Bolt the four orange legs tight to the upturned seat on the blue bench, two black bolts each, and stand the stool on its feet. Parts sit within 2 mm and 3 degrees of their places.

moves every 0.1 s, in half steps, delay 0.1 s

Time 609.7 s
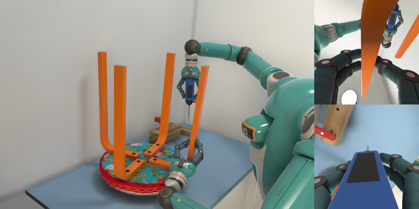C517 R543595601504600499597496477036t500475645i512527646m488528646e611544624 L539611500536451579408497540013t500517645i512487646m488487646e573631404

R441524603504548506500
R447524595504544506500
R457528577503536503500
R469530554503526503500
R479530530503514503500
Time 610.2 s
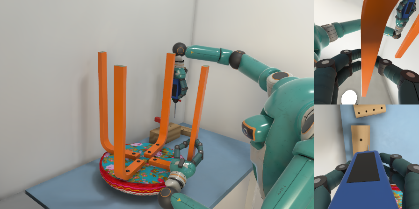C517 R529602628500600501579500439036t500475645i512527646m488528646e603549623 L539611500536451579408497540013t500517645i512487646m488487646e573631404

R488526512501506503500
R497520503
R500512500e502498501
R501506498e500494500
hold
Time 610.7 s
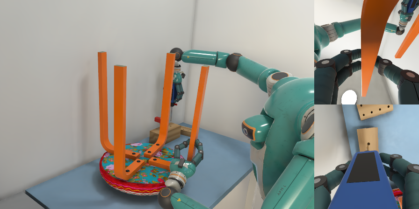C517 R527608633499600502575502434036t500475645i512527646m488528646e601552622 L539611500536451579408497540013t500517645i512487646m488487646e573631404

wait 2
R500498500
hold
R500496500
R498496499
R498496499
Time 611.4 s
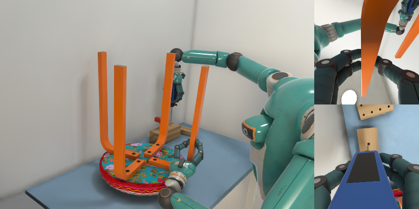C517 R527608633499600502575502434036t500475645i512527646m488528646e601551622 L539611500536451579408497540013t500517645i512487646m488487646e573631404

hold
hold
R503504499
R503512499
R504520500 Lt500472485m500521490
R505524498499500502500
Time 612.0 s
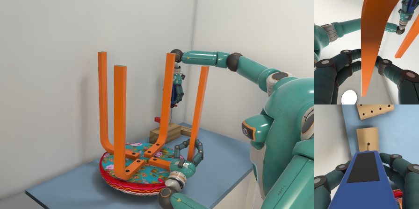C517 R527610632498600502575502434036t500475645i512527646m488528646e601552623 L539611500536451579408497540013t500517645i512487646m488487646e573631404

R504522500
R503520499
R500518500
R500518500
R500522500
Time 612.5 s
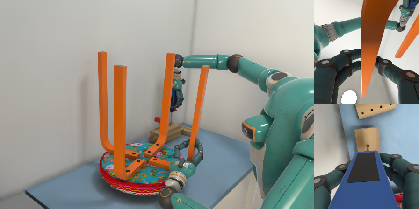C517 R527617632498600501575503434036t500475645i512527646m488528646e602554623 L539611500536451579408497540013t500517645i512487646m488487646e573631404

R501530498
R500536500
R500542500
R500540500
R500532500
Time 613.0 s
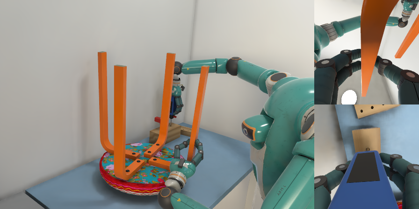C517 R527627632498600501575503434036t500475645i512527646m488528646e602557623 L539611500536451579408497540013t500517645i512487646m488487646e573631404

R502520501
R502510501
hold
hold
hold
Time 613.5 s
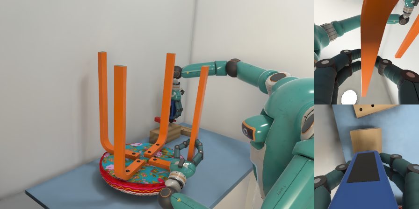C517 R527631632498600501575503434036t500474645i512527647m488528647e601559623 L539611500536451579408497540013t500517645i512487646m488487646e573631404

R500500500t500516495i500488497m500487497 L500500500t500485494i500511496m500511496
Rt500501500i500499500m500499500 Lt500501500i500501500m500501500
Rt500499500i500501500m500501500 Lt500502500i500499500m500499500
Rt500498500i500502500m500502500 Lt500502500i500498500m500498500
Rt500497500i500503500m500503500 Lt500503500i500497500m500497500
Rt500492500i500507500m500507500 Lt500507500i500490500m500490500
Rt500490500m500507500 Lt500509500i500489500m500489500
Rt500493500 Lt500506500
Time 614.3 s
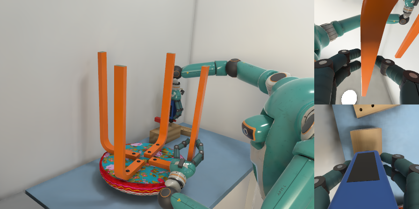C517 R527631632498600501575503434046t500469645i512531647m488533647e601559623 L539611500536451579408497540023t500522645i512482647m488482647e572631404

Rt500497500m500502500
hold
R500494500 L499498497
R500482500 L496494490
R500464500 L490488478
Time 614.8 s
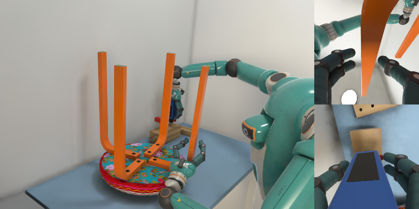C517 R528630632498600501575503434057t500463645i512536647m488537647e601559623 L539611500536451579408497540038t500528645i512473647m488473647e573631404

R500442500m500499500 L485484468
R501424498 L479482452496500500500
R499410497 L469482435492502499500
R496408488496498500500 L460486420486502498500
R492418473487492501500 L452494408477504499500
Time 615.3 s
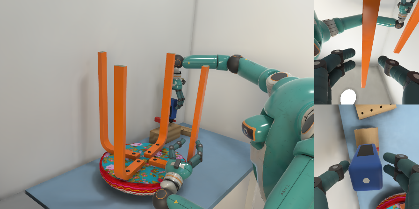C517 R527614632497600502575503434056t500463645i512536647m488537647e602553623 L534607489537453581409498541038t500528645i512473647m488473647e571627397

R483432452479484504500 L445498399470504498500
R476448429469476507500 L443502394466504499500
R476466412462472508500 L448502391466500499500
R481486401455472509500e484508496 L457498395468494498500
R490506400456474507500 L476494401473482497500
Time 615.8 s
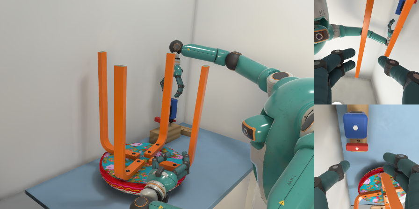C517 R522597616494597478585494448056t500463645i512536647m488537647e599551621 L520608462538477589410511542038t500528645i512473647m488473647e565610382

R501518409460478507500 L495488409477468499500
R509526426467484506500 L511484416479458498500
R514528447477490503500 L524480421483450499500
R509520467486494503500 L528478427487448501500e618408420
R504510484493498501500 L526480439489452500500e607408441
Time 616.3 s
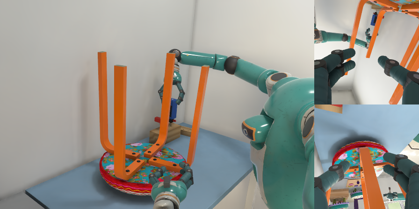C517 R522601593495585447593485467056t500463645i512536647m488537647e599556622 L518605438507497600402519508038t500528645i512473647m488473647e584593359

L519486454490464498500
L513494469494476500500
L508496482497486501500
R500500500
hold
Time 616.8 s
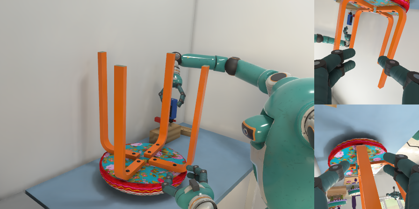C517 R523602591495583444594485469056t500463645i512536647m488537647e599557623 L522601427477506597405519476038t500528645i512473647m488473647e604576349

hold
hold
B500504495
B500510487
B499518478
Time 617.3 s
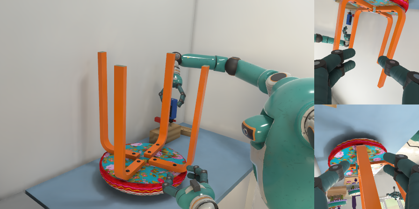C517 R523602592495583444594485468056t500463645i512536647m488537647e600557622 L522601427477506597405519477038t500528645i512473647m488473647e603576349

B499524471
L500500496 B500529465
B500532461
B500533460
B499532461
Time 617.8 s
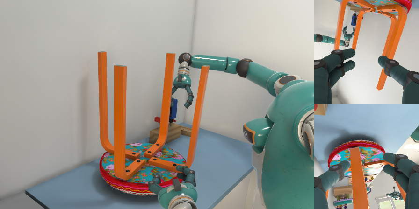C517 R534602590488583445589485458056t500463645i512536647m488537647e613557612 L513601426489506599403519488038t500528645i512473647m488473647e585576340

B499529464
B500525468
L499500502498500499500 B500520475
B500513483
B500506493
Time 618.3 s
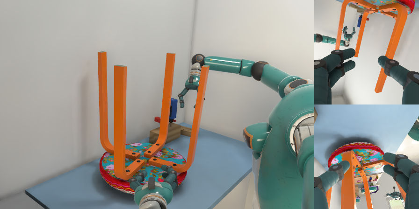C517 R545602586482583448583485447056t500463645i512536647m488537647e627557598 L503601427502506600402519500038t500528645i512473647m488473647e564576332

hold
hold
hold
hold
R490510498496498505500t500498500i500503500m500502500 L495500511498496504500t500503500i500497500m500497500
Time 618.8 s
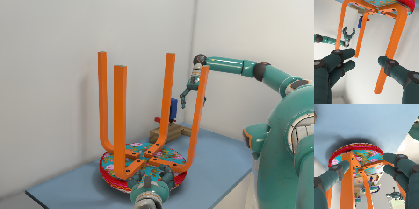C517 R546602586481583448582485446056t500463645i512536647m488537647e628557597 L503601427503506600402519502038t500528645i512473647m488473647e561576331

R478526495489498511500t500497500 L488498530499490508500t500511500i500489500m500489500
R460546492480496517500i500503500 L478498552496484514500t500512500i500488500m500488500
R444560488475492524500 L469500569495482517500i500491500m500491500
R429570479471490529500 L456510579492486518500t500504500m500496500
R422570474469492533500 L446520582490496520500
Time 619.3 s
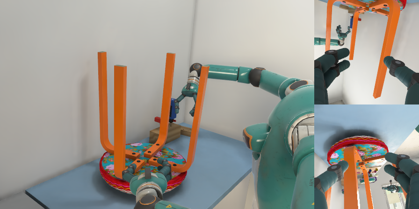C517 R537611584473573437586489451061t500460645i512538647m488538647e622566596 L498601437492508599401510491060t500539645i512462647m488462647e558579333

R433558474475494529500 L441534573487512514500e418540561
R448542478484496522500 L440548561486526507500e411544578
R468526484490498513500 L440556551483536504500
R484512491495500507500 L441556542484540502500
R493506497498500504500 L446554540485538500500
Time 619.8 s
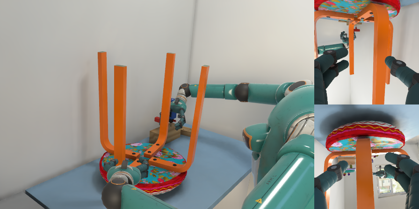C517 R521624578463552423590500457061t500460645i512539647m488538647e607582589 L483612456506518598400499506062t500540645i512461647m488461647e536589352

L452548536485534500500
L457540530487530501500
L467532523489524500500
L475524518491518501500
L485514509
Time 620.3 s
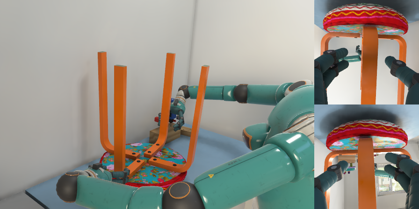C517 R520625578462550422590501457061t500460645i512539647m488538647e606583588 L472625466536529589407501537062t500540645i512461647m488461647e518593385

L495504502497502501500
hold
hold
R498504495 L502504505
R492508488 L504506512
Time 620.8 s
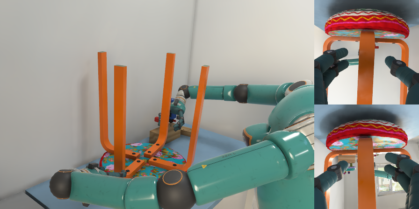C517 R520625578462551422590501457061t500460645i512539647m488538647e606583588 L470627467539531586409501541062t500540645i512461647m488461647e516592392

R488516478 L509510521
R485520470 L512512529
R485520468 L514514534
R486518472 L514512534
R490514478 L513512527
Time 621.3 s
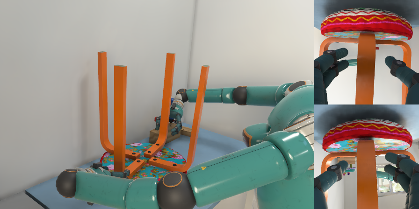C517 R517629572462551422590501457061t500460645i512539647m488538647e605586587 L473629473539531586409501541062t500540645i512461647m488461647e516594393

R495510487 L510510522
R498504495 L507506514
R499502497 L503502508
L501500503
hold
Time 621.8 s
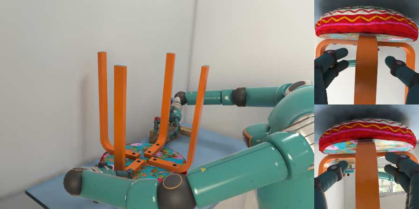C517 R515631568462550422590501457061t500460645i512539647m488538647e604587586 L476631478539531586409501541062t500540645i512461647m488461647e517596394

hold
Rt500504500i500496500m500496500 Lt500496500i500504500m500504500
Rt500505500i500495500m500495500 Lt500495500i500505500m500505500
Rt500505500i500495500m500495500 Lt500495500i500505500m500505500
Rt500505500i500495500m500495500 Lt500495500i500505500m500505500
Rt500505500i500495500m500494500 Lt500495500i500505500m500505500
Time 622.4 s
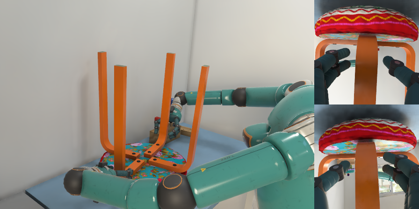C517 R515631568462550422590501457053t500464645i512535647m488534647e605587586 L476631478539531586409501541054t500536645i512465647m488465647e517596394

Rt500505500i500495500m500494500 Lt500495500i500505500m500505500
Rt500505500i500495500m500494500 Lt500495500i500505500m500505500
Rt500505500i500495500m500494500 Lt500495500i500505500m500505500
Rt500505500i500494500m500494500 Lt500495500i500505500m500505500
Rt500505500i500494500m500494500 Lt500495500i500505500m500506500
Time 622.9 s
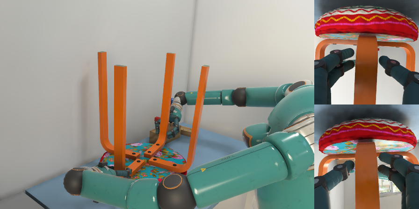C517 R515631568462550422590501457038t500471645i512528647m488526647e605587586 L476631478539531587409501541040t500529645i512472647m488472647e517596394

Rt500505500i500494500m500494500 Lt500495500i500505500m500506500
Rt500499500i500494500m500499499 Lt500498500i500505500m500506500
Rt500510497i500492498m500491497 Lt500495499i500504499m500505499
Rt500522491i500484494m500482493 Lt500483494i500512496m500513496
Rt500531486i500478491m500476491 Lt500473488i500520492m500521492
Lt500470486i500522491m500523490
Ri500478491 Lt500470486i500523491m500524490
R503494499 L501496498
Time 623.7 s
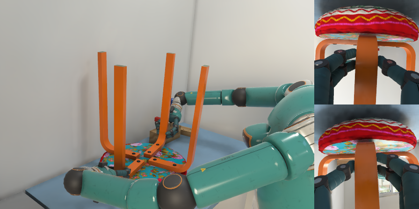C517 R515631568462551422590501457028t500476645i512522647m488521646e604587586 L476631479539531586409501541028t500523645i512478646m488478647e517596394

R505488498 L504490495
R509478495 L508480492
R515466491498500499500 L514468488501500498500
R518448488497500497500 L517448485502500496500
R522434488496500494500 L520432483500500494500
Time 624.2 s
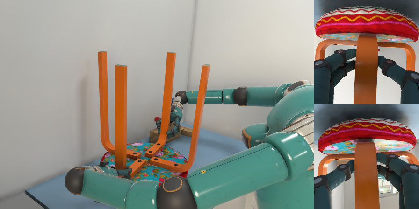C517 R517629567463551422590499457028t500476645i512521647m488521647e608586588 L477630477540532586409502541028t500523645i512478646m488478647e517595390

R527428483495500491500 L526428479498500490500
R530422480494500489500 L531422474495500487500
R533416477491500485500 L533414473494500482500
R537410474491500481500 L534406471495498481500
R539406475490500478500 L537404470493500480500
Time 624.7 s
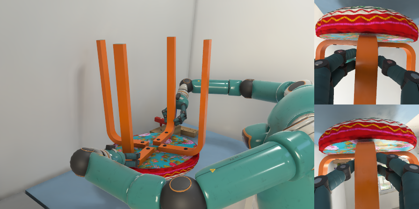C517 R524611561468550420590488457028t500476645i512521647m488521647e615577593 L484611472543532584410513541028t500523645i512478646m488478647e519587377

R539404475488500478500 L537402470492500477500
R539404475488500478500 L537402470490500476500
R539402473488500478500 L537402470490500476500
R538400472488500478500 L539400469491500475500
R538402472488500478500 L539400469493500475500
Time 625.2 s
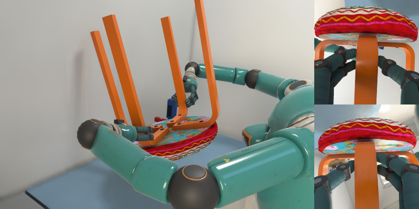C517 R534587553478547415585466459028t500476645i512521647m488521647e620565595 L494588464550530581415535539028t500523645i512478646m488478646e521574367

R538404472488500478500e511458500 L537402470492500477500
R539406473488500478500e509458499 L538402471490500476500
R539406473490498478500e507464499 L538404471490500476500
R539408475490498478500e505468498 L538408471490500476500
R536412476489500476500e503470497 L536412472491500475500
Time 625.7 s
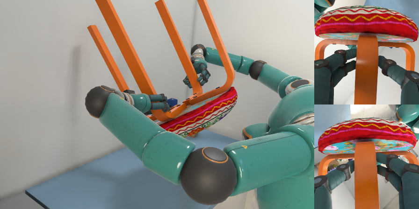C517 R544562545488542410575444464028t500476645i512521646m488521647e623555595 L505563456556527578425556535028t500524645i512478646m488478646e525561360

R533416477487500475500e502474496 L533416473491500475500
R528430479486500472500e497480497 L527428477488500471500
R524442484485500470500e497486497 L524442480487500469500
R518454488483500467500 L519452486486500466500
R515462491484500465500 L515462489486500466500
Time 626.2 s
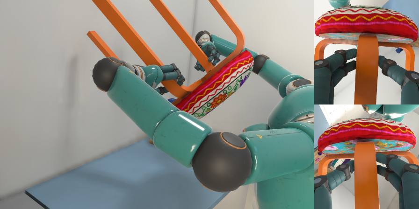C517 R552543539497532405558423473028t500475645i512521646m488521647e623548595 L513544449563521575442577527028t500524645i512479646m488479646e529553356

R509476495483500463500 L509476493485500463500
R506484496481500462500 L507484494484500461500i500521492m500522491
R505492498479500461500 L503490497483500458500
R504496500478500458500 L503494499483500458500
R503498499478500458500 L503496499483500458500
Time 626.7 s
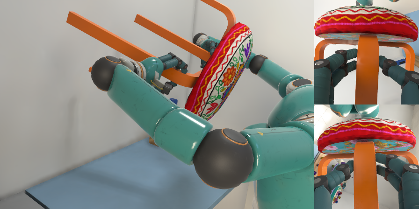C517 R554537537506515401527405487028t500475645i512520646m488520646e622549594 L515538448568509572473595513028t500525645i512479646m488479646e529552356

R503496499480498459500 L503496499483500458500
R504494500480498459500 L503496497481500457500
R504496500478500458500 L503496497481500457500
R504496500478500458500 L505496498483498458500
R504496500480500459500 L504496500483498458500i500519493m500521492e511492489
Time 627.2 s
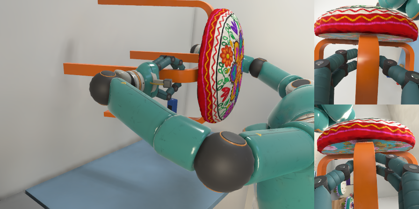C517 R554538537508493401488401506028t500474645i512520646m488519646e623553595 L516538447570495572512599495028t500525645i512480646m488480646e529553356

R503496499480500459500 L503496499483500458500
R503498499480500459500 L500496500483500458500
R496502505480500459500 L495500507483500458500
R489506511478500458500e510504502 L489504511483500458500
R480510517478500458500 L479510519483500458500
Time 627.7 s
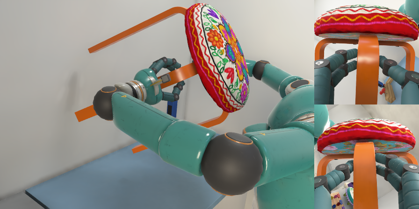C517 R553538538501473404451416523028t500474645i512520646m488519646e627556596 L515538448565482574549585478028t500525645i512480646m488480646e532553353

R473512523480500459500 L472514525483500458500
R463518530480500459500 L463518530481500457500
R457522534480502459500 L457522534481500457500
R451526540480502459500 L451526540483498458500
R445528542480500459500 L445528544483498458500
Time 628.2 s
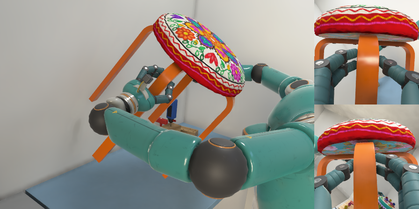C517 R544544546487458410424447536028t500474645i512520646m488519646e625560596 L506543456556471578577554465028t500525645i512480646m488479646e527558358

R445528544480500459500 L442528545482500460500
R447526543481502462500 L447526543483500463500
R453522539483502467500 L453524539486498466500
R461518531486502470500 L460520533488498471500
R468514524489502476500 L468514525490500476500
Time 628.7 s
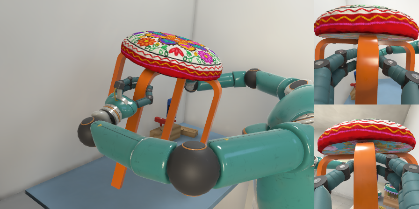C517 R529553558470450419411484543028t500475645i512520646m488520646e618566595 L490553468544466583590516459028t500524645i512479646m488479646e519564369

R474510520491502481500 L475508518491500481500
R483506515493502486500 L484504513495500487500
R490500509495500491500 L490500509497498492500
hold
L503494499500500500500
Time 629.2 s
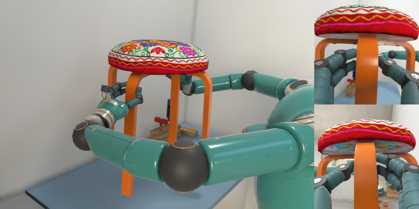C517 R522558564461450423410503543028t500475645i512521646m488520646e615568594 L483557474538465586591498458028t500524645i512478646m488479646e517567375

hold
hold
hold
R503500499 L503498497
R503506497 L503506497e500496500
R503518497499502502500 L505516498499500502500
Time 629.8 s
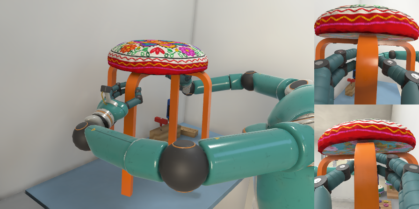C517 R522558564461450423410503543028t500475644i512521646m488520646e615568594 L483557474538465586591498458028t500524645i512478646m488478647e517567375

R505528498498502504500 L505524498498500504500
R505534498498500504500 L505532498
R503534499 L503536499499500502500
R503534499e489516495 L503532499
R503530499e492514494 L503526497
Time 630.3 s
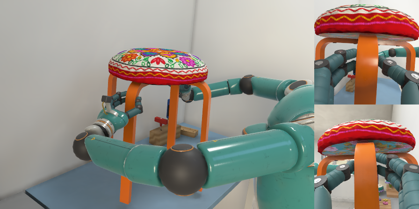C517 R522567564462449423410502544028t500475644i512521646m488520646e613574593 L483565474539467586591499459028t500524645i512478646m488478647e516569375

R503522497e493512495 L503516497
R503514497e496508498 L503510499
R503508499e496506498 L503508499
R503504499e498504499 L503506499
R503502499e500502500 L503502499
